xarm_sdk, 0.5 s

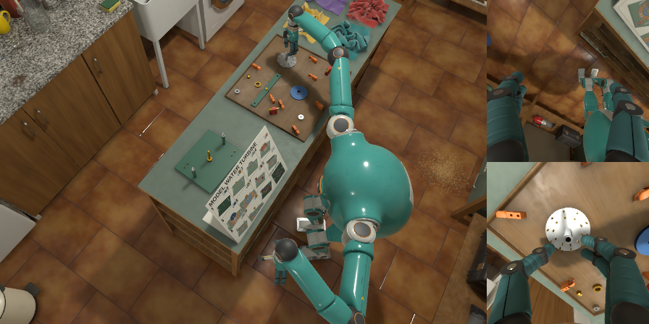R 243 -790 97, 0 1 -100, -35 94 1, 39, tips 0 -29 146, 12 28 147, -12 28 147. L 387 311 170, -1 0 -100, 0 -100 0, 126, tips 0 75 145, 12 -74 147, -12 -74 147. Base. Camera 557 521 1520, -3 -42 -91, -100 3 2
right.set_servo_cartesian([243.2, -789.9, 96.8, 179.6, 0.0, -159.5])
right.set_gripper_position(264)
right.move_thumb(0.0, -28.7, 145.6)
right.move_index(11.5, 27.6, 146.5)
right.move_middle(-11.5, 27.6, 146.6)
left.set_servo_cartesian([386.8, 311.3, 169.9, -179.9, 0.4, 0.0])
left.set_gripper_position(850)
left.move_thumb(0.0, 75.1, 145.4)
left.move_index(11.5, -74.0, 146.6)
left.move_middle(-11.5, -74.0, 146.6)
base.move(0.0, 0.0, 0.0)

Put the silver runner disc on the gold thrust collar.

right.set_servo_cartesian([243.8, -790.0, 83.7, 179.8, 0.2, -159.5])
right.set_gripper_position(267)
right.move_thumb(0.0, -28.9, 145.5)
right.move_index(11.5, 27.9, 146.5)
right.move_middle(-11.5, 27.8, 146.5)
